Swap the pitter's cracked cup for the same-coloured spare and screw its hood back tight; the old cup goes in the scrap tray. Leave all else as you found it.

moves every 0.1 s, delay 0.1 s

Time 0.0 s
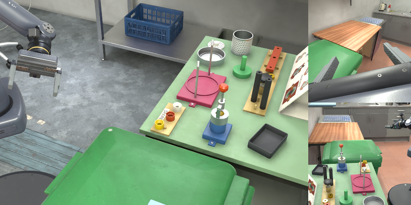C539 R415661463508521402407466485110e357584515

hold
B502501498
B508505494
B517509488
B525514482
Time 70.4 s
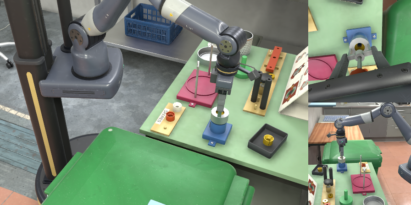C539 R553696490498600501474500404055e489610539

R499503500500487500500
R499503500500470500500
R499501502500454500500
R499501502500448500500
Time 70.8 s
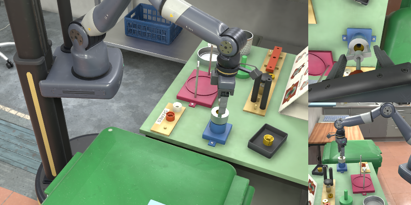C539 R553697489497600500517501401066e489611539

R499501502501447500500
R499501502501446500500
R499501501500446500500
R499501501500447500500
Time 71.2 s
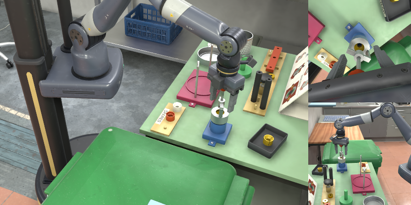C539 R553697489497600500583502444066e489610539

R499501502501446500500
R499501502501446499500
R499500502500446499500
R499500501500446500500
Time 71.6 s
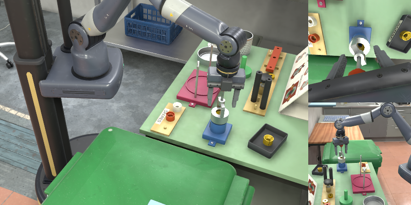C539 R553697490498600500599502512066e489610540

R499500501500447500500
R499501501500447500500
R499500502500448500500
R499500502501457500500
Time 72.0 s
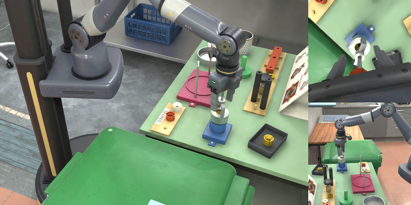C539 R553697490499600499553501585066e489610540

R499501501501470500500
R499501501500484500500
hold
hold
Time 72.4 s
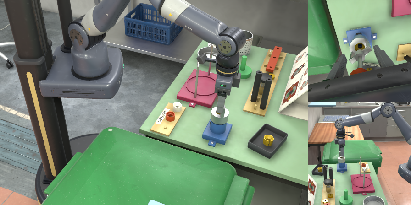C539 R553697490499600500526500596066e489610540

hold
R499500501500490499500
R499500501500479499500
R499500501500475500500
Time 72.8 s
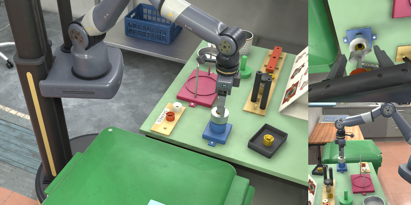C539 R553697490499600500516500599066e489610540

R499501502500477500478
R499501502500486500500
R499500502500497500500
R499500501500506500500
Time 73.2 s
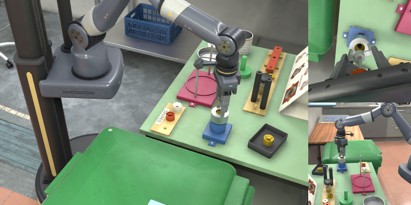C539 R553697490499600500490500599055e489610540

R499500501500514500500
R499500500499530500500
R499500500499545500500
R499500500499552500500
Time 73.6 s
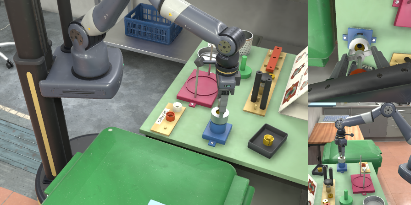C539 R553697490499600500532500595055e489610540

R499500500499553501500
R499500500499553501500
R499500500499553501500
R498500500499553501500
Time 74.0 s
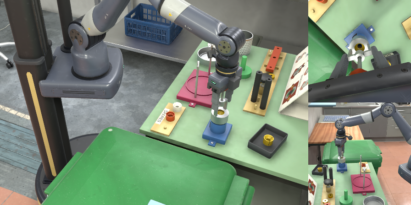C539 R553697490500600500590500544055e489610540

R498500500499553502500
R498500500499554502500
R498500500499554502500
R498500501499553502500
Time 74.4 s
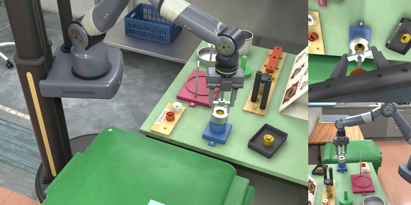C539 R553697490500600500597500475055e489610540

R498500501500553502500
R498500501500553502500
R498500501500554502500
R498500501501553502500
